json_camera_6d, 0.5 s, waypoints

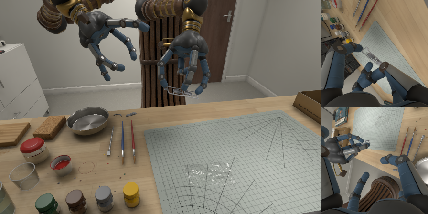R -115 -155 607, 70 69 21, -58 38 72, 195, tips 0 -141 158, 37 0 179, 0 140 161, -37 0 179. L 73 -71 607, -16 99 -2, -26 -2 96, 0, tips 0 -34 123, 60 0 180, 0 -20 179, -60 0 180. Camera 434, -1 -84 -54
{"right": {"position": [-0.115, -0.155, 0.607], "rotation": [-0.414, 0.624, -0.663, -0.584, 0.376, 0.719], "gripper": 0.195, "thumb": [0.000, -0.141, 0.158], "index": [0.037, 0.000, 0.179], "middle": [0.000, 0.140, 0.161], "ring": [-0.037, 0.000, 0.179]}, "left": {"position": [0.073, -0.071, 0.607], "rotation": [-0.951, -0.162, -0.264, -0.264, -0.022, 0.964], "gripper": 0.000, "thumb": [0.000, -0.034, 0.123], "index": [0.060, 0.000, 0.180], "middle": [0.000, -0.020, 0.179], "ring": [-0.060, 0.000, 0.180]}}

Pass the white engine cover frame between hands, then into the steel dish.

{"right": {"position": [-0.080, -0.152, 0.616], "rotation": [-0.412, 0.621, -0.667, -0.589, 0.377, 0.715], "gripper": 0.195, "thumb": [0.000, -0.142, 0.158], "index": [0.038, 0.000, 0.179], "middle": [0.000, 0.140, 0.160], "ring": [-0.038, 0.000, 0.179]}, "left": {"position": [0.058, -0.112, 0.598], "rotation": [-0.894, -0.433, -0.114, -0.074, -0.110, 0.991], "gripper": 0.000, "thumb": [0.000, -0.034, 0.123], "index": [0.054, 0.000, 0.179], "middle": [0.000, -0.021, 0.179], "ring": [-0.053, 0.000, 0.179]}}
